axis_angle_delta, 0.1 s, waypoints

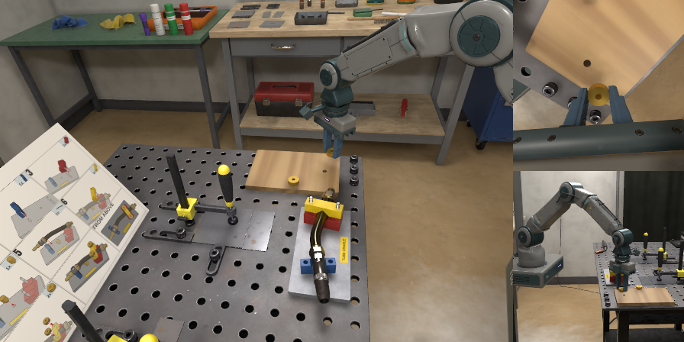R 601 -276 65, 1 0 -100, 84 -54 1, 27. Base. Camera 391 491 626, 40 -67 -62, -89 -46 -8

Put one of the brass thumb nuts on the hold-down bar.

position: -0.5 1.4 0.4; rotation: 0.00 0.01 1.00 6.0; gripper: 0.1
base: 0.0 0.0 0.0
